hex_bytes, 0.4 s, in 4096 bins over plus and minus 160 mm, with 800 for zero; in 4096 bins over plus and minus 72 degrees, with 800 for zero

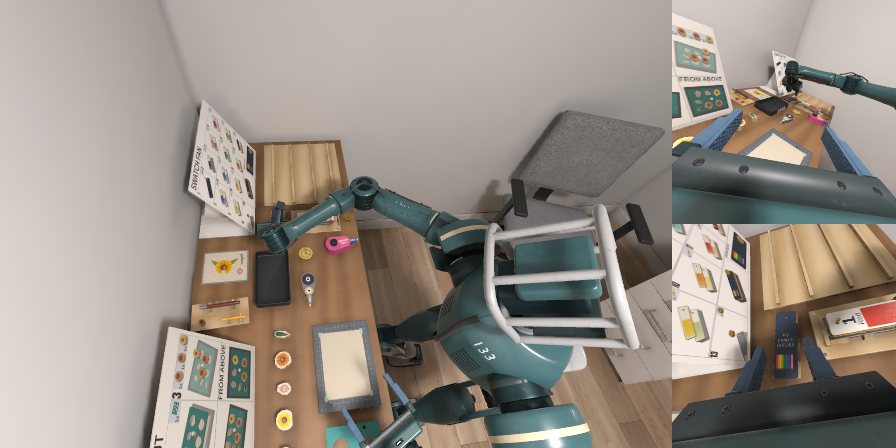R -138 928 612, -13 68 72, 99 2 16, 51. L 132 818 80, -57 7 82, 82 -9 57, 110. Base. Camera 1004, 6 83 55, 100 -7 0

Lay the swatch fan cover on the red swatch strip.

87F7F591E76280589789E800800800800800800000800800800
